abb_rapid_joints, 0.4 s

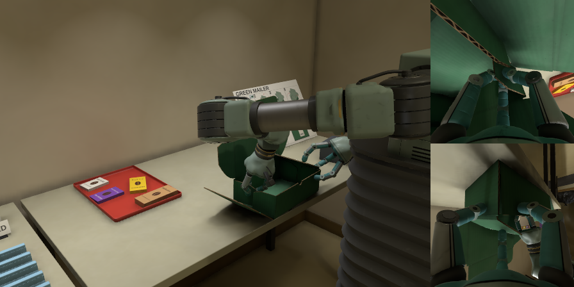R joints 32 53 -62 130 42 -52 -17, 442 -106 869, 56 59 -59, -44 81 40, 63, tips 0 -40 146, 34 19 146, -35 20 145. L joints 81 29 -106 107 80 -86 27, 516 113 831, 34 2 -94, -6 100 0, 0, tips 0 8 145, 1 -5 145, -8 -2 145. Torso joints 381. Base. Camera -221 874 1367, 72 -61 -33, -65 -76 -3
T_ROB_R: MoveAbsJ [32.3,52.9,-61.8,130.2,41.7,-51.6,-16.7], vmax, fine, tool0;
T_ROB_R: g_MoveTo 63.4;
T_ROB_R: Set_thumb [0.0,-39.7,145.6];
T_ROB_R: Set_index [33.8,19.1,145.9];
T_ROB_R: Set_middle [-34.9,20.4,145.4];
T_ROB_L: MoveAbsJ [80.7,28.5,-106.4,107.1,79.5,-86.1,26.5], vmax, fine, tool0;
T_ROB_L: g_MoveTo 0.0;
T_ROB_L: Set_thumb [0.0,8.3,144.9];
T_ROB_L: Set_index [0.9,-5.4,144.6];
T_ROB_L: Set_middle [-8.2,-2.4,145.0];
Set_torso [380.9];
Set_base [0.0,0.0,0.0];

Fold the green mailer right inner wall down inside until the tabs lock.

T_ROB_R: MoveAbsJ [33.6,51.7,-62.0,130.0,43.2,-55.9,-14.3], vmax, fine, tool0;
T_ROB_R: g_MoveTo 59.2;
T_ROB_R: Set_thumb [0.0,-39.3,145.6];
T_ROB_R: Set_index [31.6,17.9,145.5];
T_ROB_R: Set_middle [-32.2,18.4,145.3];
T_ROB_L: MoveAbsJ [79.3,28.3,-106.6,105.7,79.1,-84.8,25.3], vmax, fine, tool0;
T_ROB_L: g_MoveTo 22.8;
T_ROB_L: Set_thumb [0.0,-12.4,132.0];
T_ROB_L: Set_index [-21.6,12.5,122.7];
T_ROB_L: Set_middle [18.5,11.0,124.4];
Set_base [-0.1,0.0,0.0];
